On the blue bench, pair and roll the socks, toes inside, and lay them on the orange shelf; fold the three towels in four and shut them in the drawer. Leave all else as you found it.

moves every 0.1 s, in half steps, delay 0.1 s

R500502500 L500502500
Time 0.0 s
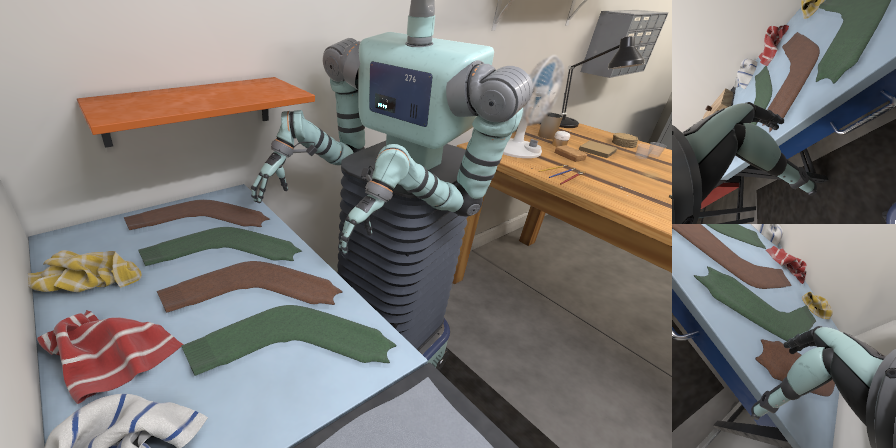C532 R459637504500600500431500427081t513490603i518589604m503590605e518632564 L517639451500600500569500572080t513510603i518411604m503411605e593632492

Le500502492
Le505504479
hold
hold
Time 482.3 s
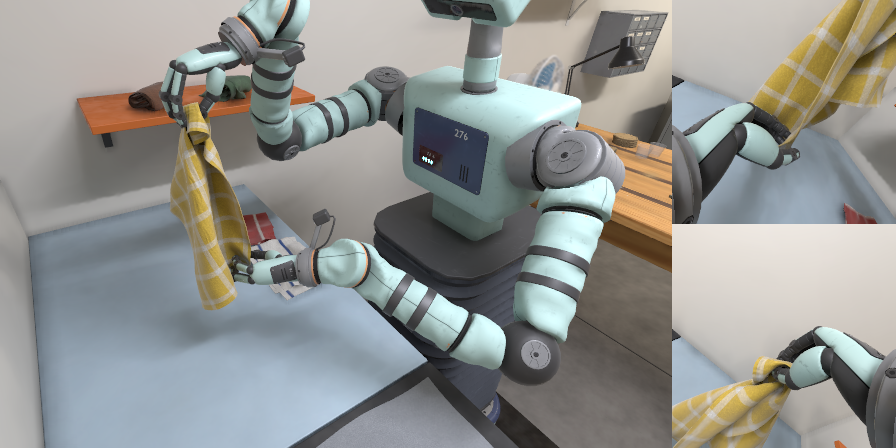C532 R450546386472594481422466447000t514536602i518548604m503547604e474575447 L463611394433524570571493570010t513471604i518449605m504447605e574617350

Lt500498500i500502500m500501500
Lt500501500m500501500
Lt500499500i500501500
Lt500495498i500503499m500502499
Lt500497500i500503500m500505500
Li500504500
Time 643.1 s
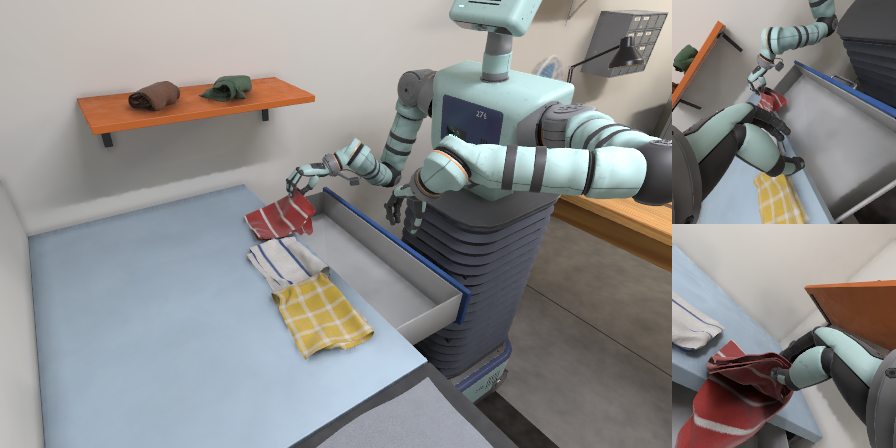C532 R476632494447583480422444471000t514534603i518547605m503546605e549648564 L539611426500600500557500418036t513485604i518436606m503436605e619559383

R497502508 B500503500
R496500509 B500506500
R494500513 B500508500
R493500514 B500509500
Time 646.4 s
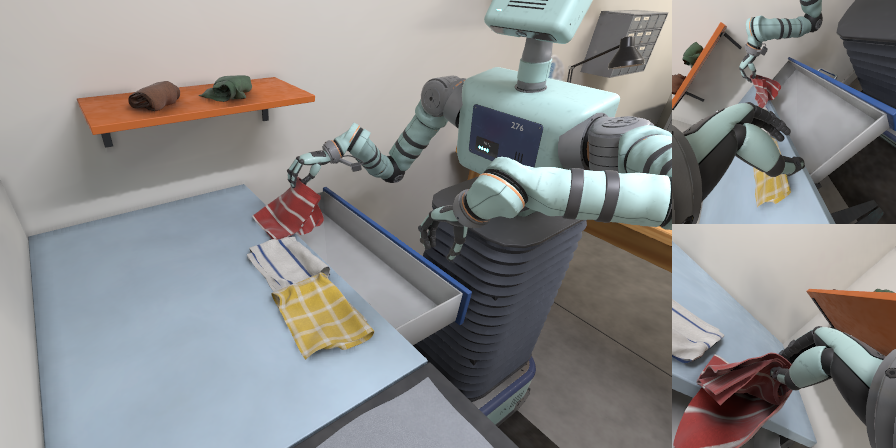C532 R478622493455587481420451466000t515534603i518548605m504546605e549641558 L553611405500600500557500418036t513485604i518436606m503436605e633559362

R507462500503496492500
R509464501505494493500
R517480507507488490500
R528500512509480484500
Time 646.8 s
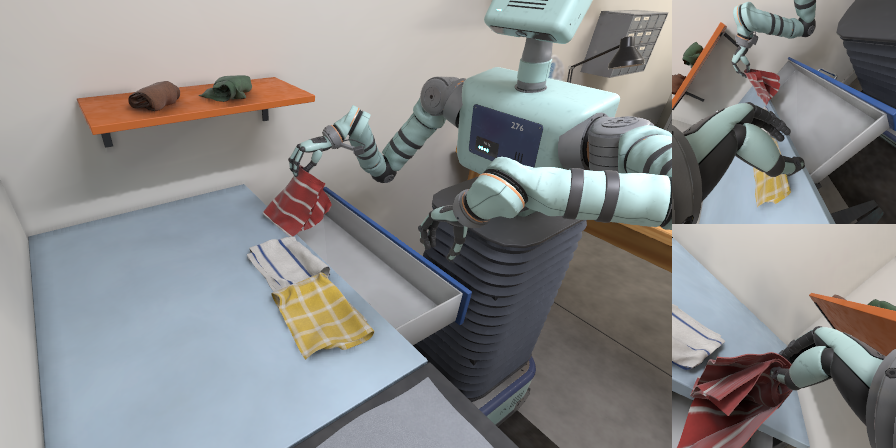C532 R480615494462591482419458460000t515534603i518548605m504546605e543638555 L553611405500600500557500418036t513485604i518436606m503436605e633559362

R532506517509478484500
R534508518510478485500
R534508518510478485500
R530510516509478484500
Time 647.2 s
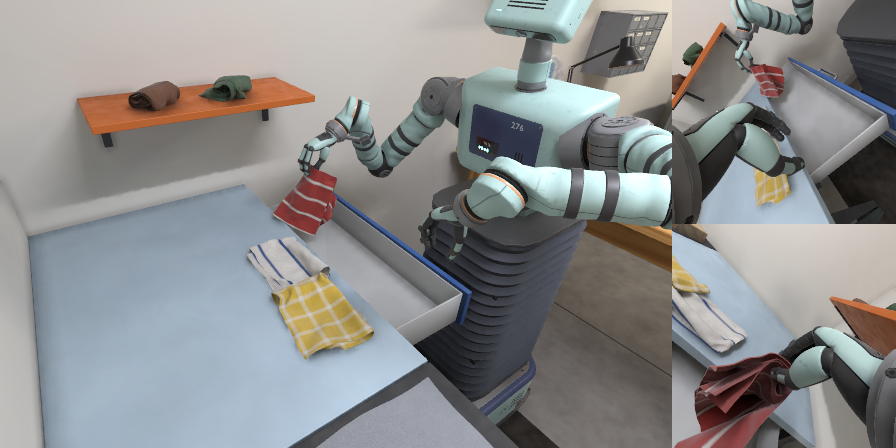C532 R489617498478596484424473441000t515534603i518548605m504546605e541635561 L553611405500600500557500418036t513485604i518436606m503436605e633559362

R524520514512474486500
R517530514514472490500
R513534514513472492500
R513534514513470492500
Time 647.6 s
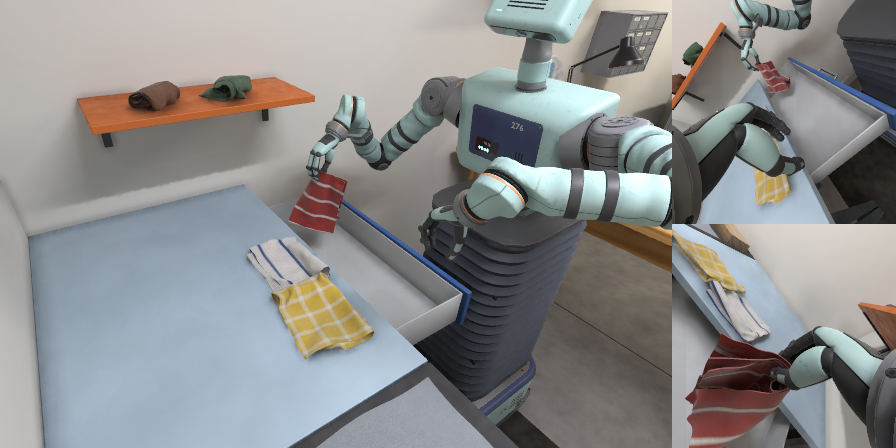C532 R492622500487599489435483426000t515534603i518547605m504545605e542633568 L553611405500600500557500418036t513485604i518436606m503436605e633559362

R513534514513470492500
R512532511512472494500
R507520507508484496500
hold
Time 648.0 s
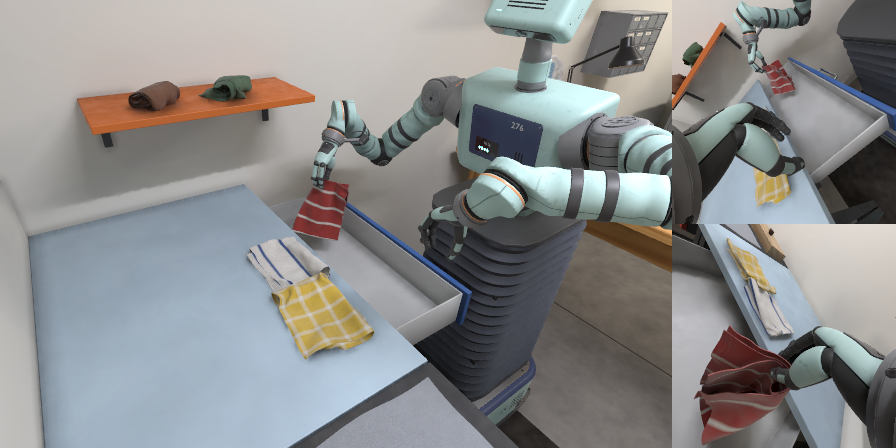C532 R495628503493600496449493414000t515534603i518547605m504545605e542631572 L553611405500600500557500418036t513485604i518436606m503436605e633559362

R502502501
hold
hold
hold
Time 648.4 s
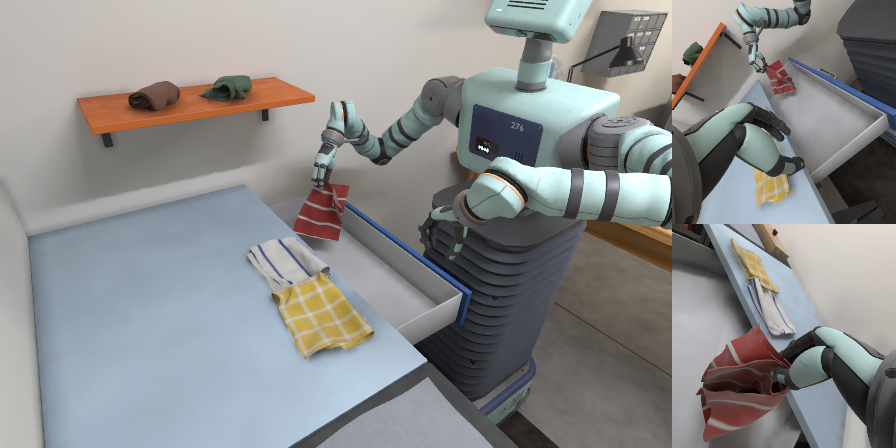C532 R495629503493600496449493414000t515534603i518547605m504545605e542631572 L553611405500600500557500418036t513485604i518436606m503436605e633559362

hold
hold
hold
hold
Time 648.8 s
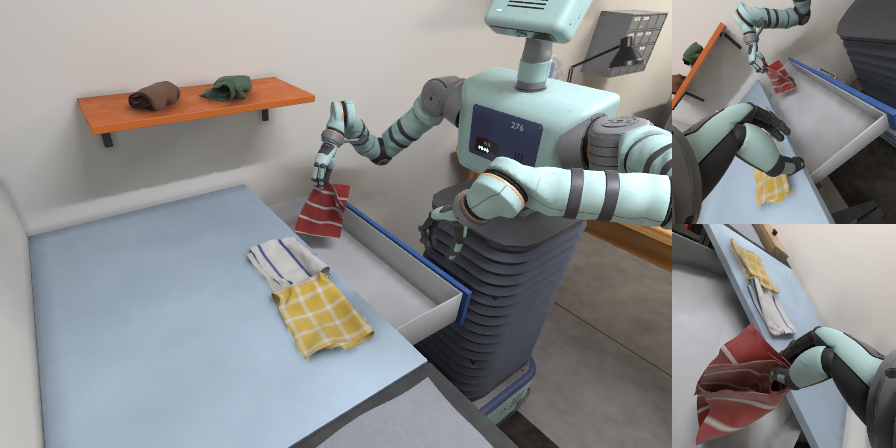C532 R495629503493600496449493414000t515534603i518547605m504545605e542631572 L553611405500600500557500418036t513485604i518436606m503436605e633559362

hold
hold
hold
hold
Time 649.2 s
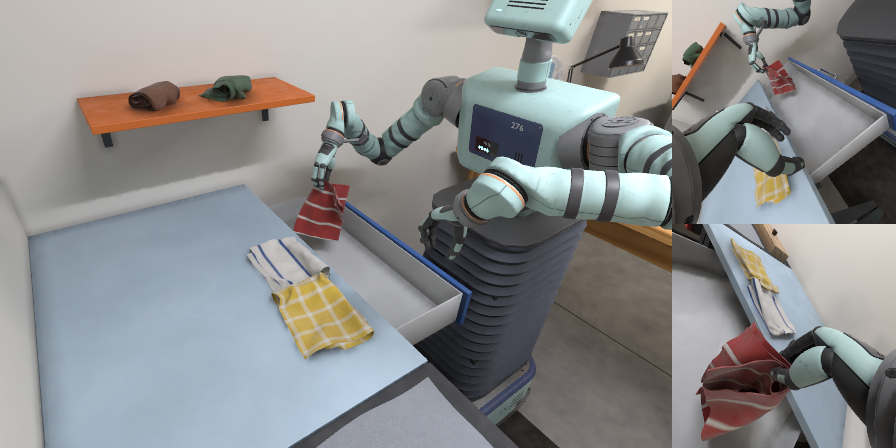C532 R495629503493600496449493414000t515534603i518547605m504545605e542631572 L553611405500600500557500418036t513485604i518436606m503436605e633559362

hold
hold
hold
hold
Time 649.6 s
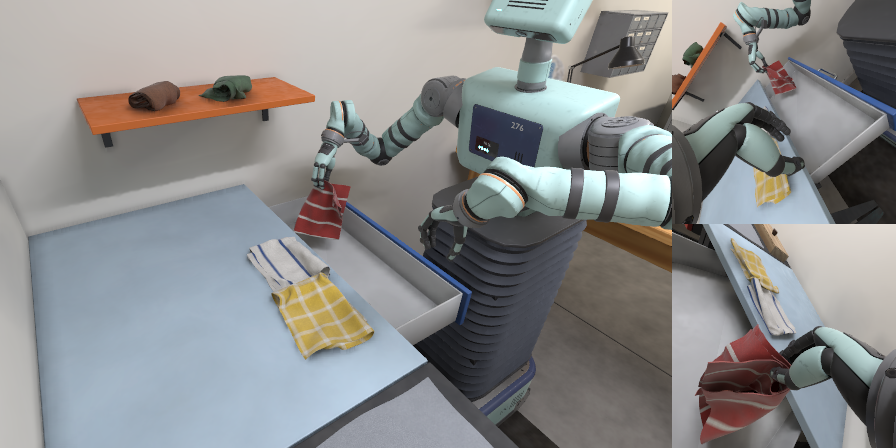C532 R495629503493600496449493414000t515534603i518547605m504545605e542631572 L553611405500600500557500418036t513485604i518436606m503436605e633559362

hold
hold
hold
hold
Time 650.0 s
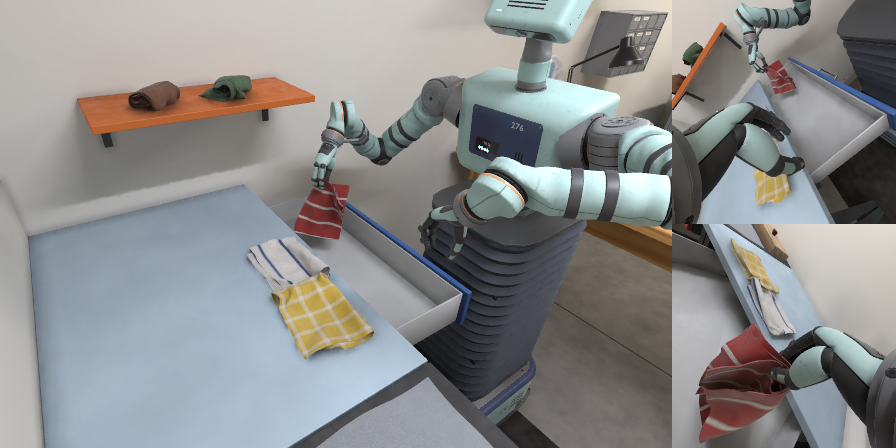C532 R495629503493600496449493414000t515534603i518547605m504545605e542631572 L553611405500600500557500418036t513485604i518436606m503436605e633559362

hold
hold
hold
hold
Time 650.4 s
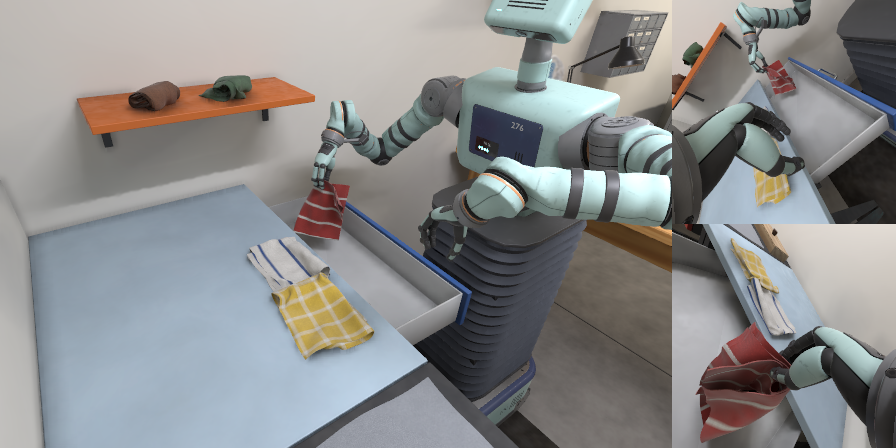C532 R495629503493600496449493414000t515534603i518547605m504545605e542631572 L553611405500600500557500418036t513485604i518436606m503436605e633559362

hold
hold
hold
hold
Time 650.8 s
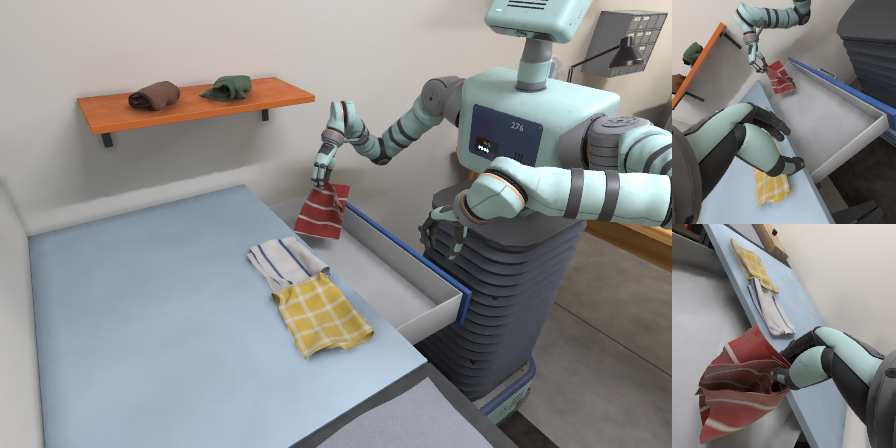C532 R495629503493600496449493414000t515534603i518547605m504545605e542631572 L553611405500600500557500418036t513485604i518436606m503436605e633559362

hold
hold
hold
hold
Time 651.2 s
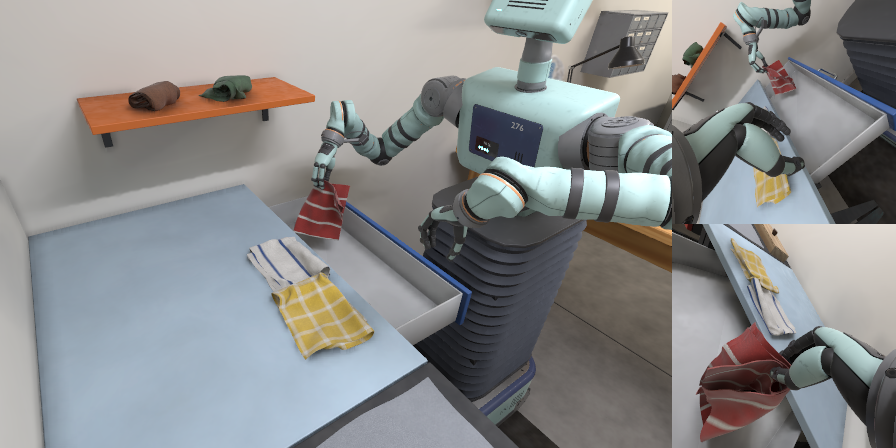C532 R495629503493600496449493414000t515534603i518547605m504545605e542631572 L553611405500600500557500418036t513485604i518436606m503436605e633559362

hold
hold
hold
hold
hold
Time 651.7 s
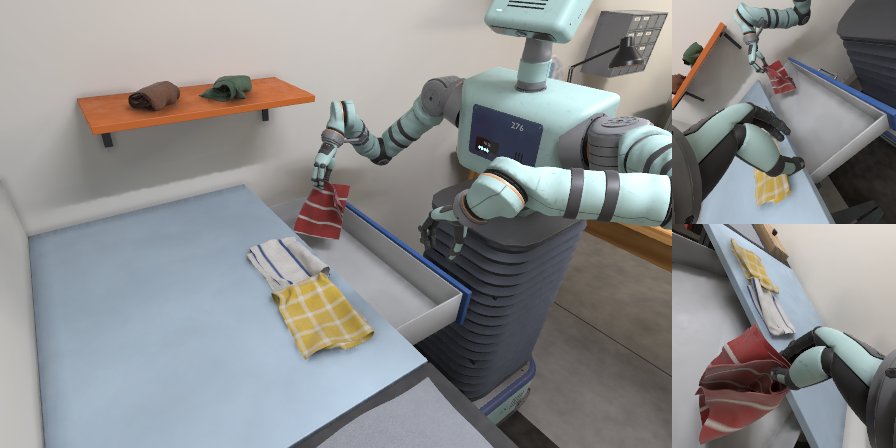C532 R495629503493600496449493414000t515534603i518547605m504545605e542631572 L553611405500600500557500418036t513485604i518436606m503436605e633559362

hold
hold
hold
R499506509500486500500
R495512518501474498500e501498506
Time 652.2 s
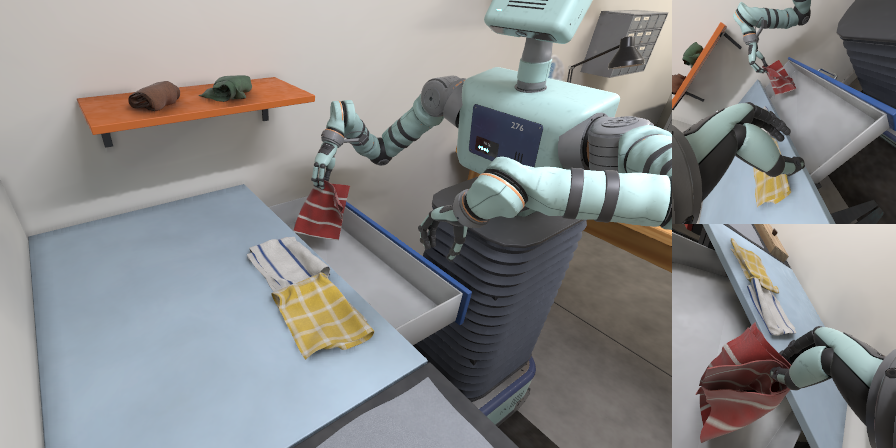C532 R494629504494600496453493412000t515534603i518547605m504545605e543631573 L553611405500600500557500418036t513485604i518436606m503436605e633559362

R494514520501470498500
R494514520501470498500
R494512520502470497500
R494512520502470497500
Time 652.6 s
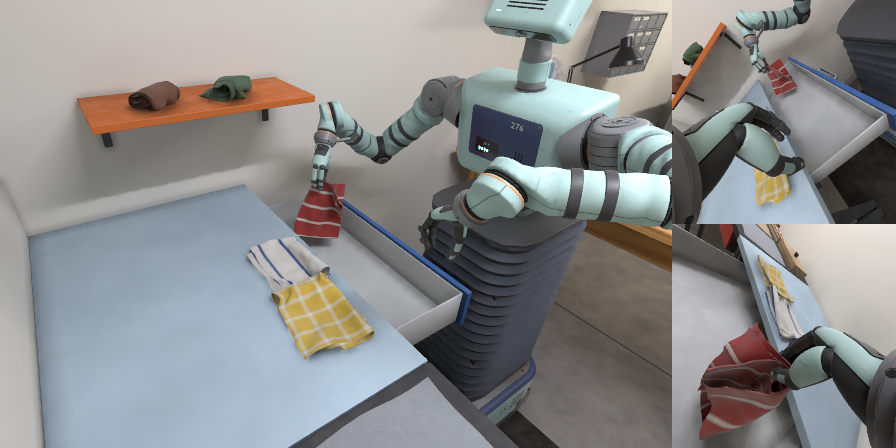C532 R492632509497600496477495403000t515534603i518547605m504545605e542629575 L553611405500600500557500418036t513485604i518436606m503436605e633559362

R494514520501472498500
R494514520501472498500e490492500
R494514520501470498500
R492512519501470498500
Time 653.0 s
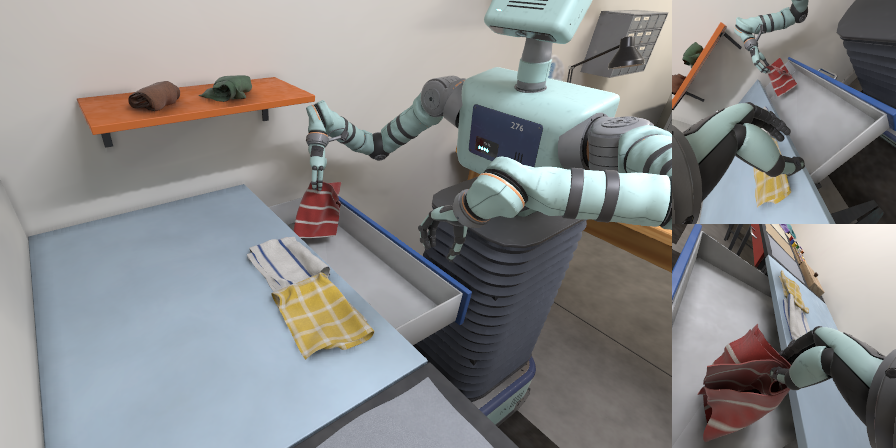C532 R491635513499600496500496400000t515534603i518547605m504545605e540627575 L553611405500600500557500418036t513485604i518436606m503436605e633559362

R490510522503472499500
R487508525504472501500
R486508527506472502500
R486506527506472502500
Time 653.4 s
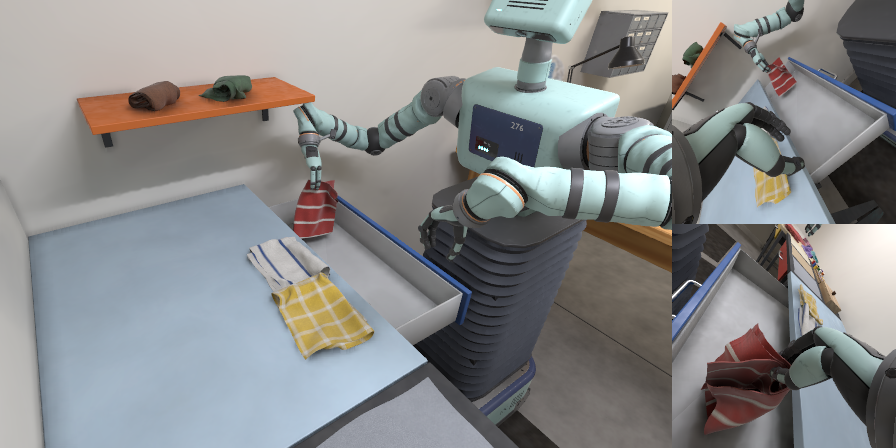C532 R488637518500600499519499402000t515534603i518547605m504545605e536622577 L553611405500600500557500418036t513485604i518436606m503436605e633559362

R486506527506472502500e478480500
R486508527504472501500
R486506527503472502500
R486506527505472503500
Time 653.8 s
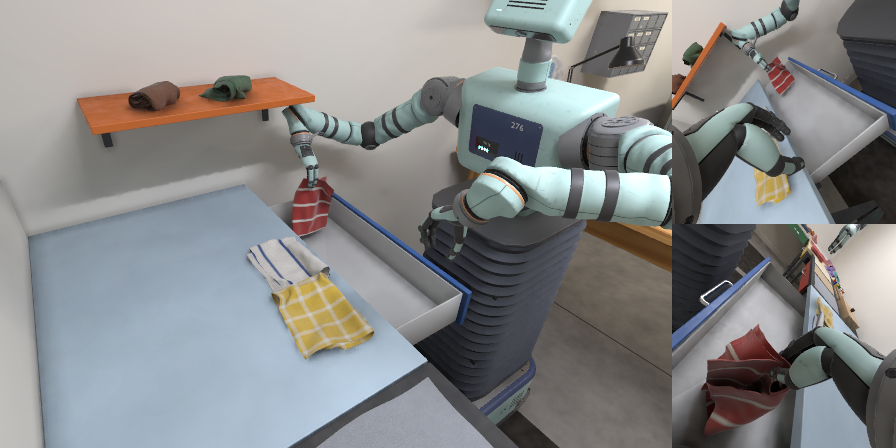C532 R484638524499600502540502409000t515534603i518547605m504545605e531618578 L553611405500600500557500418036t513485604i518436606m503436605e633559362

R486508527506472502500
R487506525504474501500
R494504515503484502500
R499502504502494501500
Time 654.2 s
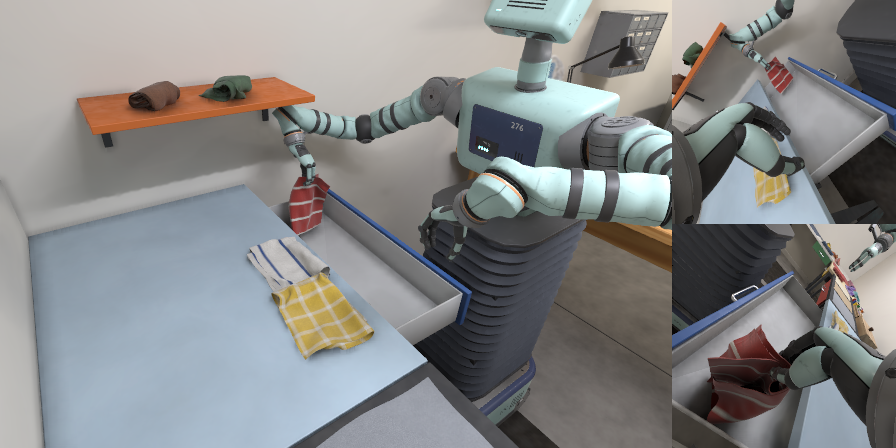C532 R481639529497600504556505417000t515534603i518547605m504545605e528613578 L553611405500600500557500418036t513485604i518436606m503436605e633559362

hold
hold
hold
hold
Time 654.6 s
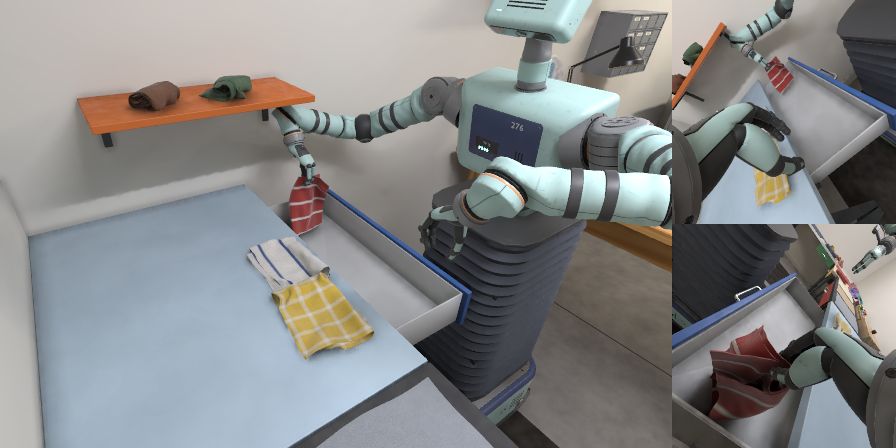C532 R481639529497600505557505418000t515534603i518547605m504545605e528613578 L553611405500600500557500418036t513485604i518436606m503436605e633559362

R503500499
R504500498
hold
hold
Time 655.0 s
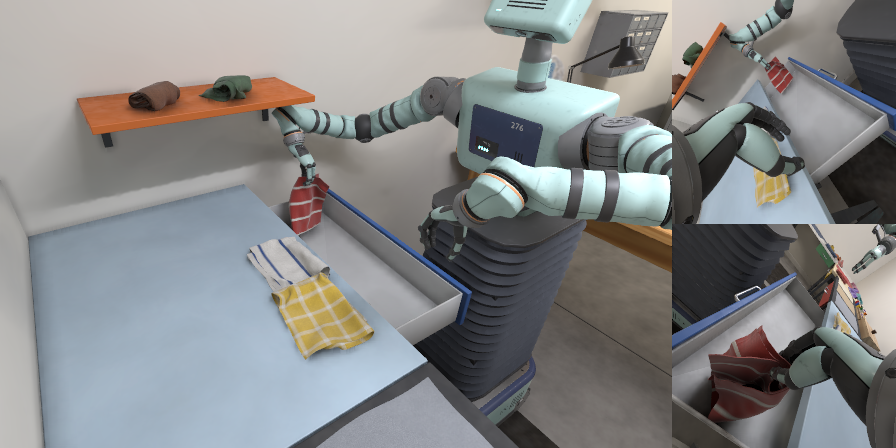C532 R482639529497600505557505418000t515534603i518547605m504545605e528613578 L553611405500600500557500418036t513485604i518436606m503436605e633559362

hold
hold
hold
hold
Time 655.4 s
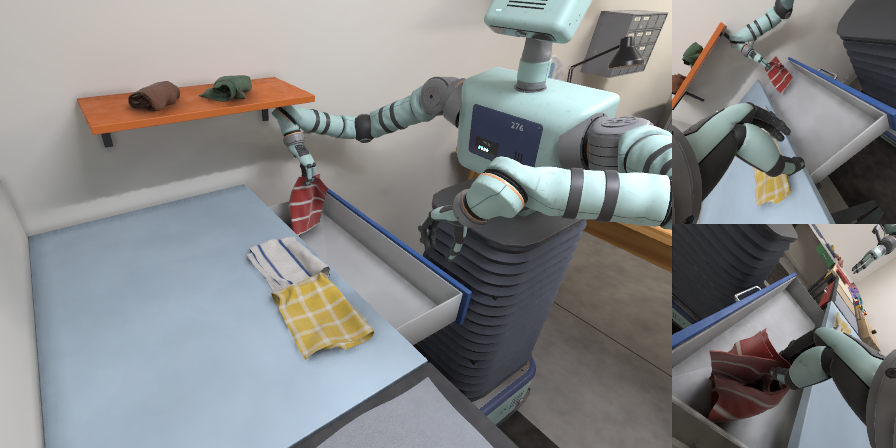C532 R482639529497600505557505418000t515534603i518547605m504545605e528613578 L553611405500600500557500418036t513485604i518436606m503436605e633559362

hold
hold
hold
hold
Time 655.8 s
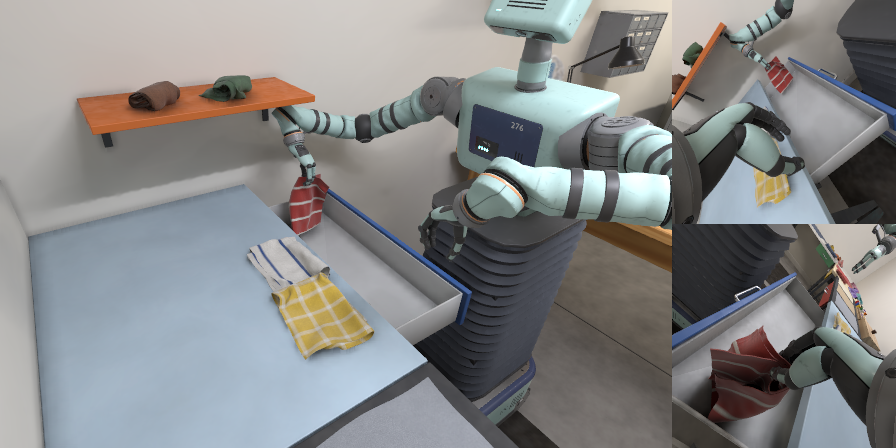C532 R482639529497600505557505418000t515534603i518547605m504545605e528613578 L553611405500600500557500418036t513485604i518436606m503436605e633559362

hold
hold
hold
hold
R507512493508500506500
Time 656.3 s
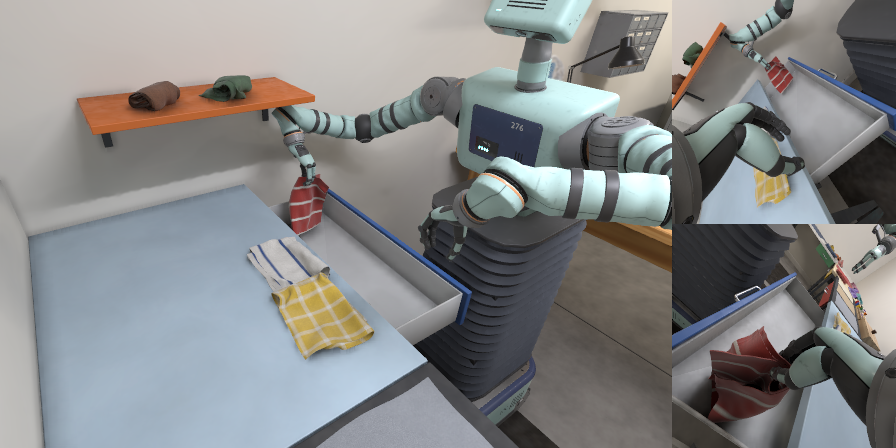C532 R482639529497600505557505418000t515534603i518547605m504545605e528613578 L553611405500600500557500418036t513485604i518436606m503436605e633559362

R512524486518500512500
R514528483520500516500e507522486
R514526483519500515500e506522485
R516520480515500510500e502516487
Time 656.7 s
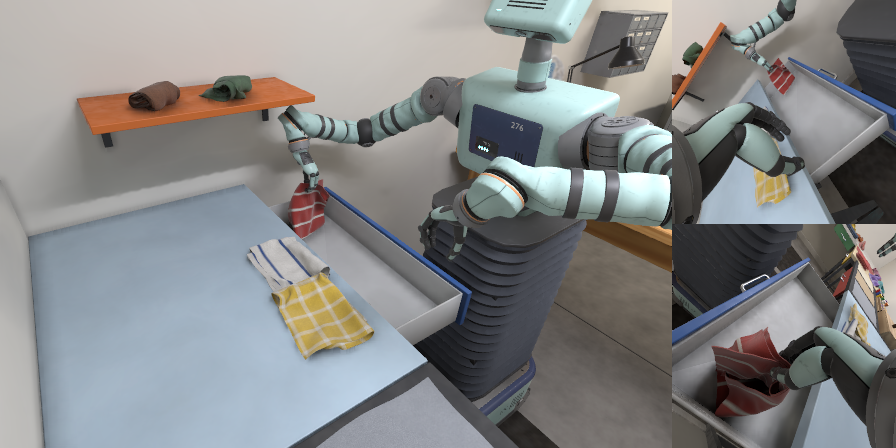C532 R484644526487597519555523420000t515534603i518547605m504545605e530617576 L553611405500600500557500418036t513485604i518436606m503436605e633559362

R519516476512500508500e501512488
R520514475512500508500e501510488
R521514473512500508500m500495498
R521514473510500507500
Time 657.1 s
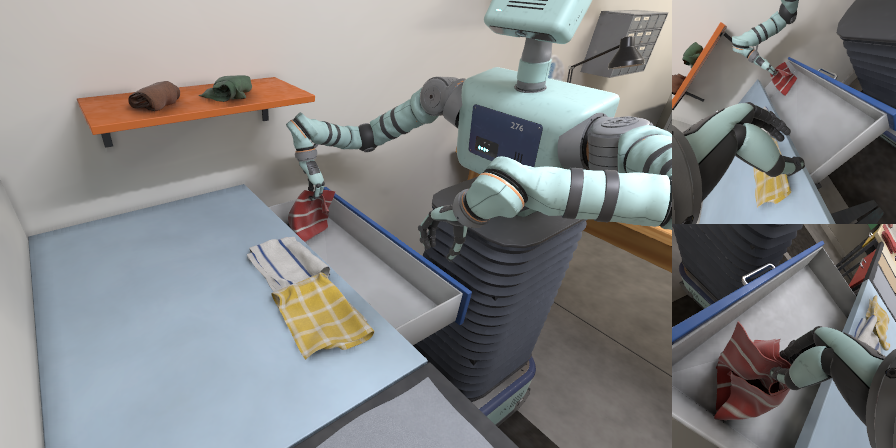C532 R488648519480594529553535423000t515534603i518547605m504545605e530620573 L553611405500600500557500418036t513485604i518436606m503436605e633559362

R520516475510500507500
R520516475510500507500
R520514475510500507500
R519514476508500506500
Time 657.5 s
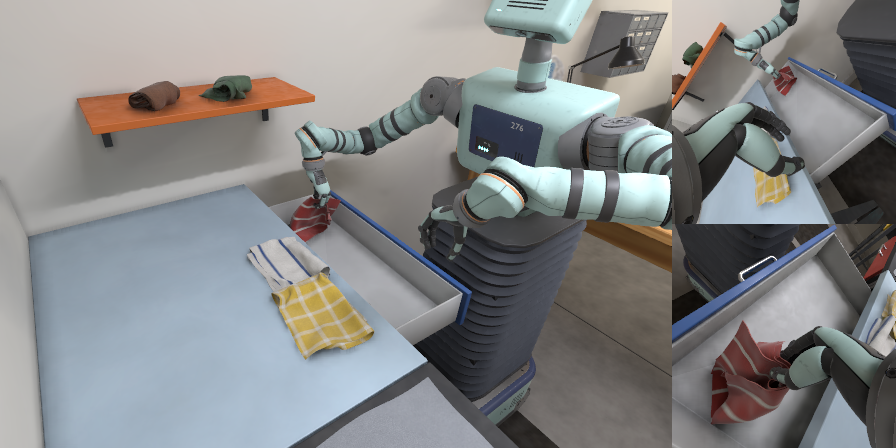C532 R491651515476590535551543426000t515534603i518547605m504544605e529622570 L553611405500600500557500418036t513485604i518436606m503436605e633559362

R518518478505500503500e504516481
R519520479503500502500
R519520479505500503500
R519518479504500505500
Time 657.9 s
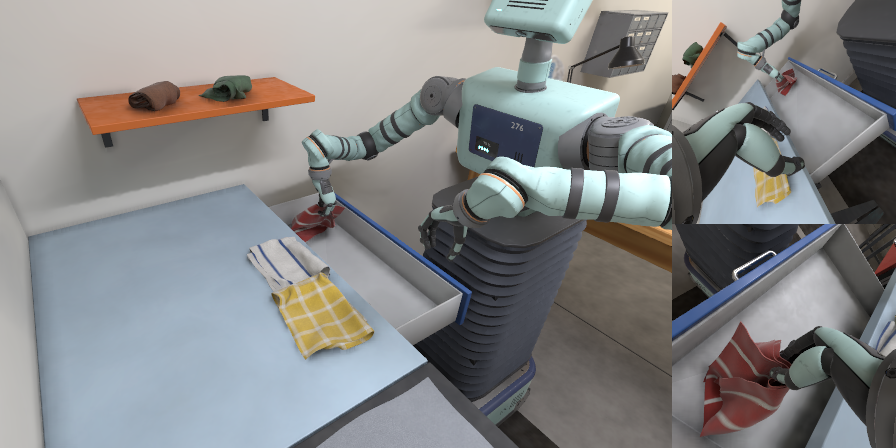C532 R496655509473588540550548428000t515534603i518547605m504544605e530625566 L553611405500600500557500418036t513485604i518436606m503436605e633559362

R519518479502500504500
R519520479503500502500
R518518481505500503500
R519518479505500503500
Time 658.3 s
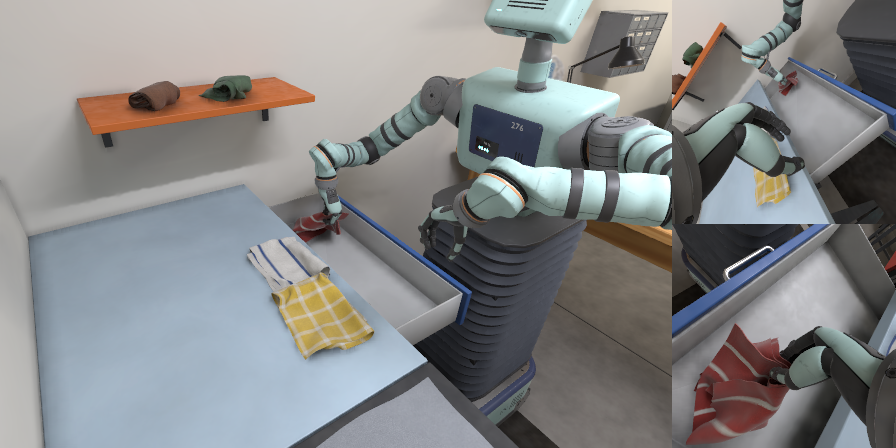C532 R499658505471586542548551429000t515534603i518547605m504544605e531627563 L553611405500600500557500418036t513485604i518436606m503436605e633559362

R518518481503500502500e506514480
R510512490
hold
R502502501
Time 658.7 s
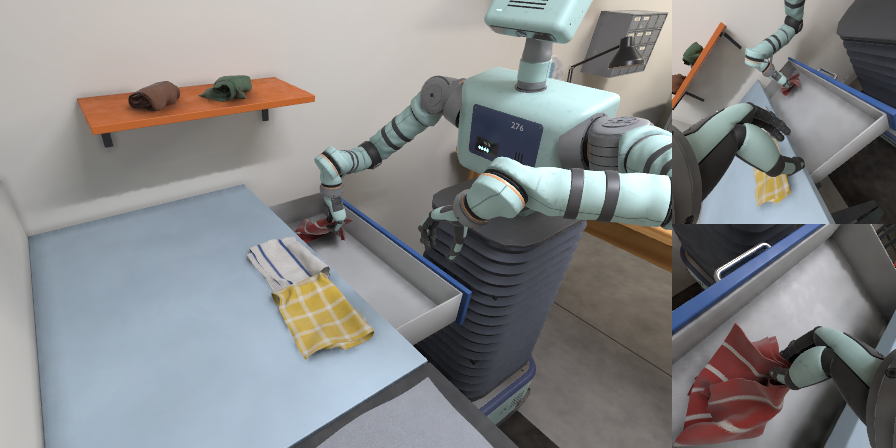C532 R501661502470585544548553430000t515534603i518547605m504544605e532630560 L553611405500600500557500418036t513485604i518436606m503436605e633559362

hold
hold
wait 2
R506492492
R510482485
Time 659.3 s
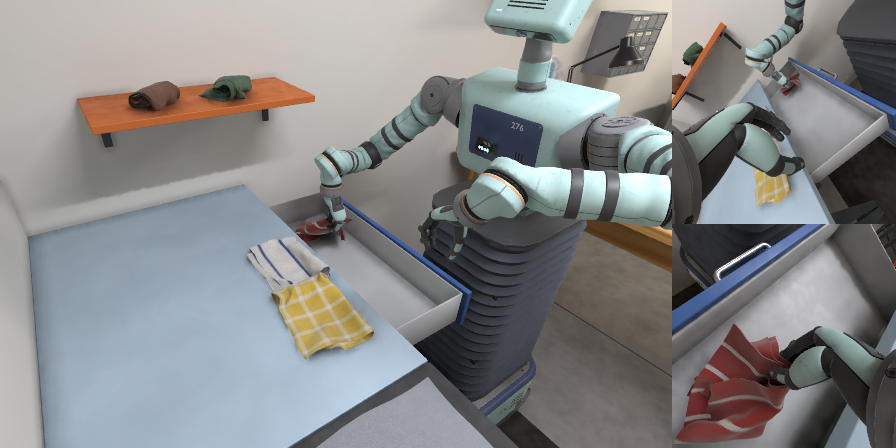C532 R502660501470585543548553430000t515534603i518547605m504544605e531629560 L553611405500600500557500418036t513485604i518436606m503436605e633559362

R511478484498500499500
R512478482
R511478481497500498500
R510480482
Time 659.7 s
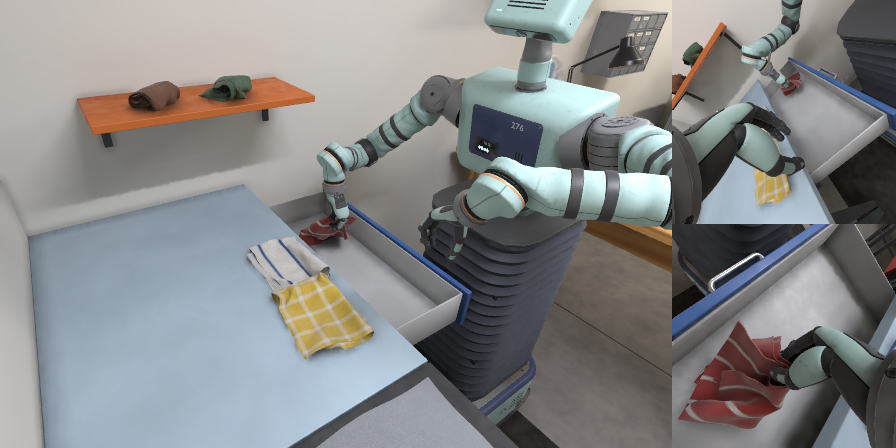C532 R504655497471586542548551429000t515534603i518547605m504544605e527626559 L553611405500600500557500418036t513485604i518436606m503436605e633559362

R510480482
R512482482498500499500
R514494480e493500483
R516506477502500501500e500510476
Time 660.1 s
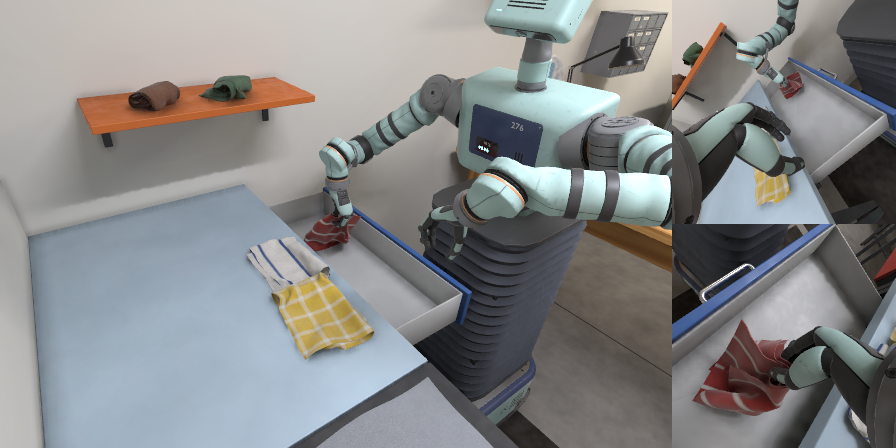C532 R506651493471586542549551429000t515534603i518547605m504544605e524624556 L553611405500600500557500418036t513485604i518436606m503436605e633559362

R519512476
R519514476502500501500
R519514476503500502500
R520514475503500502500
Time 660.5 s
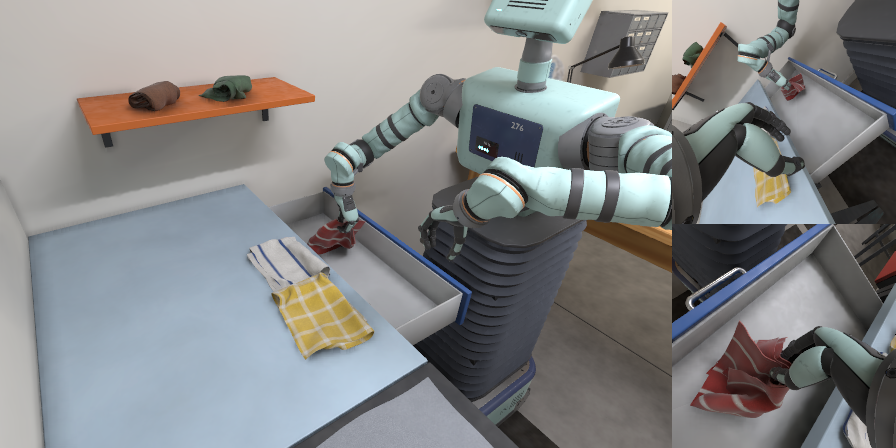C532 R510654488470585543548552430000t515534603i518547605m504544605e524626550 L553611405500600500557500418036t513485604i518436606m503436605e633559362

R519514476
R519512476502500501500
R517512475503500502500
R518514478e507510473
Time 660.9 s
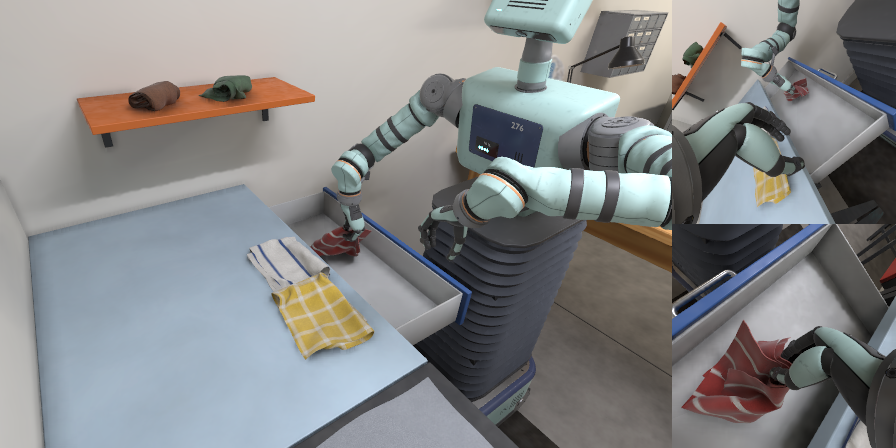C532 R513656482469584545547555431000t515534603i518547605m504544605e524627545 L553611405500600500557500418036t513485604i518436606m503436605e633559362

R511508488501500503500
hold
R502502501
hold
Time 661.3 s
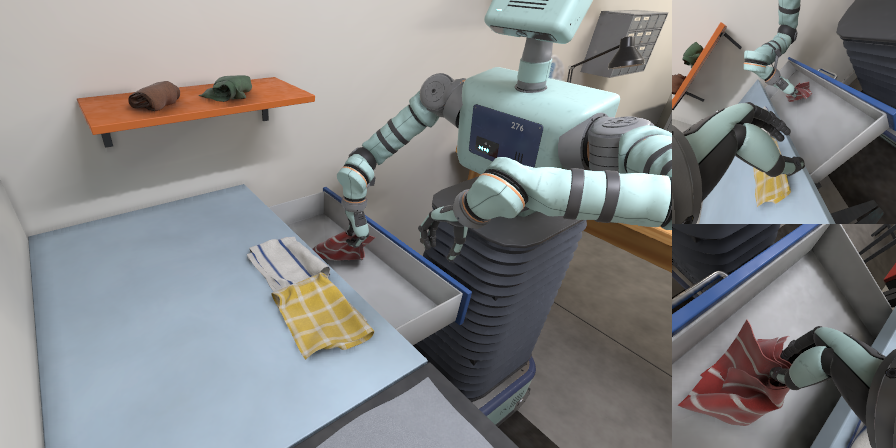C532 R515657480468583546546556432000t515534603i518547605m504544605e525628543 L553611405500600500557500418036t513485604i518436606m503436605e633559362

hold
hold
hold
hold
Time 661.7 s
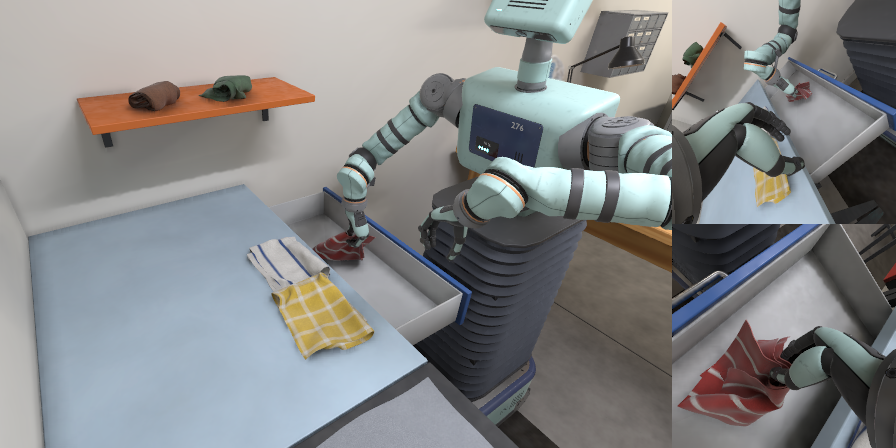C532 R515657480468583546547556431000t515534603i518547605m504544605e525628543 L553611405500600500557500418036t513485604i518436606m503436605e633559362

hold
hold
hold
hold
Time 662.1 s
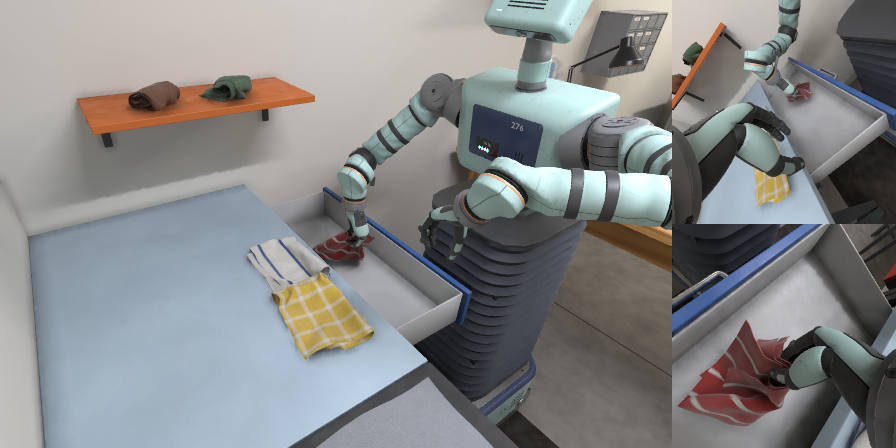C532 R515657480468583546547556431000t515534603i518547605m504544605e525628543 L553611405500600500557500418036t513485604i518436606m503436605e633559362

R514506497500496500500
R527512492502494501500
R531514490502494501500
R531514490502492501500
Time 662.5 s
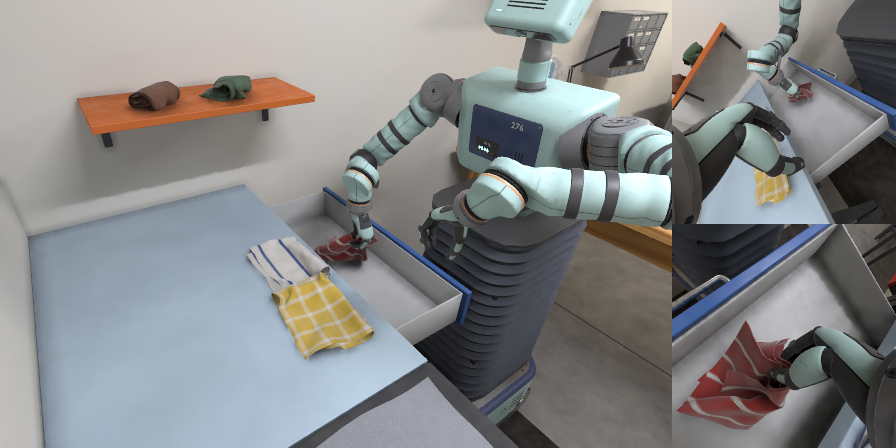C532 R520659478466582546549557434000t515534603i518547605m504544605e526630542 L553611405500600500557500418036t513485604i518436606m503436605e633559362

R531514490502492501500
R530514492502494501500e514512487
R532514493502494501500e515514486
R530516492502492501500
